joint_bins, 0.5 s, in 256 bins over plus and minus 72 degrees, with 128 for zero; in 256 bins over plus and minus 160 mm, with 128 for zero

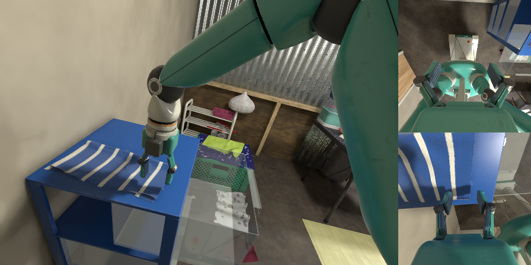R joints 34 18 104 -22 49 73, 391 -468 933, 0 0 -100, -100 6 0, 54. L joints -40 33 59 -15 101 39, 438 -7 1212, 0 0 -100, 0 -100 0, 96. Torso joints 544. Camera 298 -130 1257, 3 -88 -47, -97 -13 19

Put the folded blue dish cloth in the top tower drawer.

135 130 130 130 118 121 108 128 128 128 128 128 128 255 128
